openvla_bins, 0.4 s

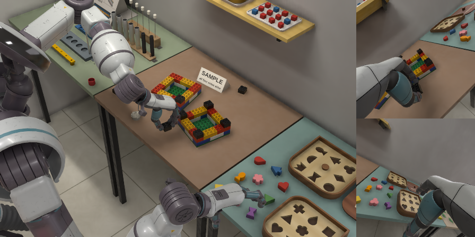R 172 275 1309, 36 58 73, 86 -50 -2, 119, tips 21 -14 152, 30 130 154, 6 130 154. L -46 23 1743, 6 71 70, -88 37 -30, 26, tips 22 -35 153, 29 -81 154, 5 -81 154. Base. Camera 1281, -1 -73 -68

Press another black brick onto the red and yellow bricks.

128 128 128 128 128 128 255 128 128 128 128 128 128 128 128 128 114 73 180 129 102 105 23 128 128 128 128 128 128 128 128 128 128 128 128
